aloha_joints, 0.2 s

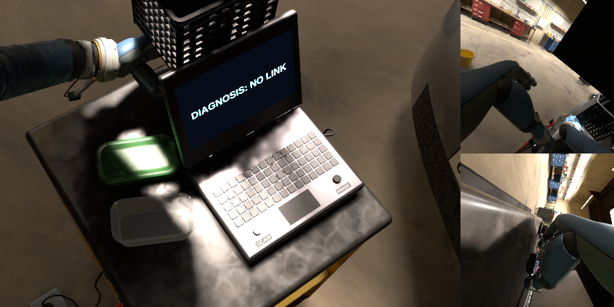R joints 95 -7 7 52 68 50 -120, 967 -359 952, 19 -88 -43, 98 22 -1, 67, tips 27 11 198, 27 138 200, 11 70 120, -18 65 106. L joints 141 30 41 142 32 63 18, 629 79 1267, 54 -67 -51, -76 -65 6, 154, tips 26 17 196, 37 -167 199, 7 -168 200, -22 -169 194. Torso joints 373. Camera 377 -714 1988, 42 18 -89, 54 -84 8
[2.468, 0.527, 0.722, 2.471, 0.551, 1.096, 0.315, 1.00, 0.026, 0.017, 0.196, 0.037, -0.167, 0.199, 0.007, -0.168, 0.200, -0.022, -0.169, 0.194, 1.666, -0.127, 0.120, 0.900, 1.182, 0.867, -2.102, 0.44, 0.027, 0.011, 0.198, 0.027, 0.138, 0.200, 0.011, 0.070, 0.120, -0.018, 0.065, 0.106, 0.373]

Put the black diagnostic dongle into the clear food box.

[2.468, 0.528, 0.721, 2.471, 0.551, 1.095, 0.314, 1.00, 0.026, 0.017, 0.196, 0.037, -0.167, 0.199, 0.007, -0.168, 0.200, -0.022, -0.169, 0.194, 1.667, -0.127, 0.116, 0.904, 1.171, 0.862, -2.090, 0.44, 0.027, 0.011, 0.198, 0.027, 0.139, 0.200, 0.011, 0.070, 0.119, -0.018, 0.065, 0.106, 0.373]
